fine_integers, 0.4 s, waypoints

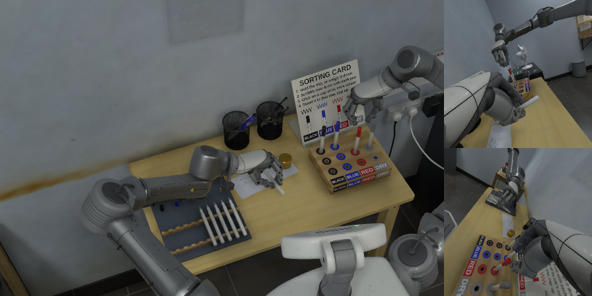R 591 -383 194, -1 2 -100, 34 94 2, 21, tips 16 33 133, 25 70 135, 7 71 135, -11 43 70. L 531 -83 115, -23 -42 -88, -20 91 -37, 4, tips 17 -41 134, 26 -61 135, 9 -61 136, -10 -40 65. Base. Camera -451 394 1602, 60 -20 -77, -35 -94 -3
59136,-38270,19445,-5429,-30789,-308,2139,1574,3306,13343,2531,7034,13518,710,7097,13488,-1080,4349,7031,53099,-8279,11525,2208,-28023,5918,390,1700,-4091,13361,2607,-6059,13541,878,-6144,13585,-1038,-4003,6460,0,0,0

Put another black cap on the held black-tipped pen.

59168,-35360,19400,-5161,-30819,-318,2618,1481,2943,13431,2518,7190,13587,710,7197,13488,-1079,4356,7113,51284,-11390,11729,-3432,-32407,7798,0,1805,-6918,12054,2232,-4514,12824,532,-4619,12772,-1044,-4073,6409,2,5,-2
